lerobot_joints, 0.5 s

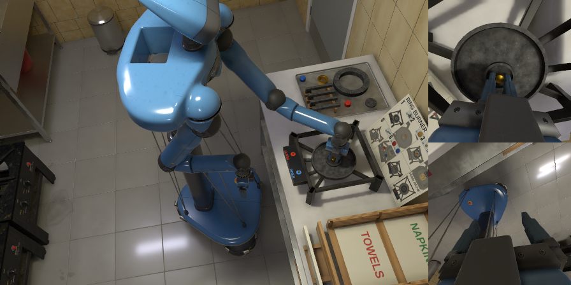R joints 0 -40 140 0 -100 0, 194 -216 73, 0 0 -100, 0 -100 0, 94. L joints -27 41 53 0 -95 -79, 599 -52 93, -1 0 -100, -96 28 1, 20. Torso joints 776. Base. Camera 352 -1021 1716, -17 53 -83, 98 12 -12
{"right_j1.pos": 0.1, "right_j2.pos": -40.1, "right_j3.pos": 140.0, "right_j4.pos": 0.2, "right_j5.pos": -99.9, "right_j6.pos": 0.0, "right_grip.pos": 100, "left_j1.pos": -27.1, "left_j2.pos": 41.3, "left_j3.pos": 52.6, "left_j4.pos": 0.2, "left_j5.pos": -94.6, "left_j6.pos": -79.0, "left_grip.pos": 22, "t1.pos": 775.9, "forward.pos": 0.0, "left.pos": 0.0, "turn_left.pos": 0.0}

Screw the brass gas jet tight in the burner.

{"right_j1.pos": -0.3, "right_j2.pos": -40.2, "right_j3.pos": 140.1, "right_j4.pos": 0.1, "right_j5.pos": -99.9, "right_j6.pos": 0.4, "right_grip.pos": 100, "left_j1.pos": -27.0, "left_j2.pos": 40.7, "left_j3.pos": 54.0, "left_j4.pos": 0.0, "left_j5.pos": -94.6, "left_j6.pos": -145.8, "left_grip.pos": 0, "t1.pos": 776.1, "forward.pos": -0.1, "left.pos": 0.1, "turn_left.pos": 0.0}
